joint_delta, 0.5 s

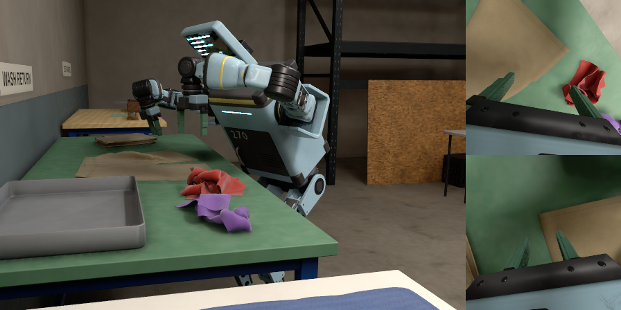R joints 121 92 -72 130 113 -113 51, 289 -411 93, -31 3 -95, 14 99 -1, 50. L joints 144 31 -90 99 -72 97 -110, 499 124 163, 0 0 -100, 0 100 0, 110. Torso joints 286. Base. Camera 1428 1330 339, -67 -72 -17, -74 68 1

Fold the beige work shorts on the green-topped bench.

R484518495532519507522500 B500500500
